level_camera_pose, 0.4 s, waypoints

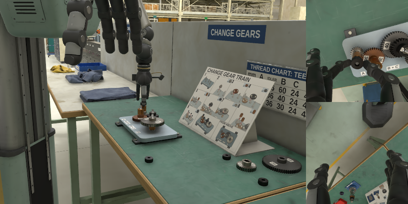R -67 28 403, 0 100 0, 28 0 96, 126, tips 0 -75 145, 23 74 147, 0 74 147, -23 74 147. L -39 345 1350, 0 100 0, 9 0 -100, 23, tips 0 22 144, 23 -87 142, 0 -19 146, -23 -77 145. Base. Camera 450, 0 25 97, 100 -2 0
R483507351500600500528500596126t500500500i500500500m500500500r500500500 L490586587500600500509500400023t500500500i500500500m500500500r500500500 B500500500

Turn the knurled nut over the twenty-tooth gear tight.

L490586588499600500564500423026t500502499i500499500m500498500
